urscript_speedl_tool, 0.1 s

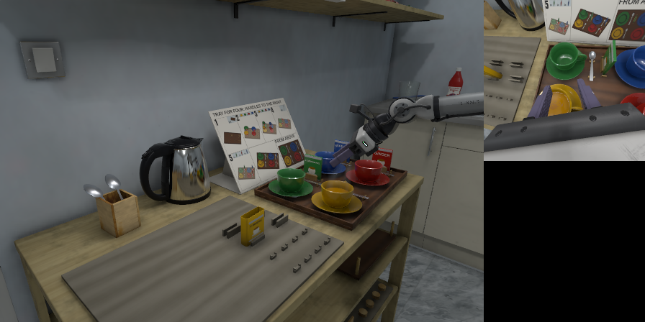R 279 310 878, -64 70 32, 40 -5 91, 50. Base. Camera 461, 0 34 94, 100 1 0

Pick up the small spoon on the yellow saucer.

speedl(in_tool([-0.173, 0.080, -0.095, -0.33, -0.34, 0.54]), a=5)
rq_move(140)
set_base([0.000, 0.000, 0.00])
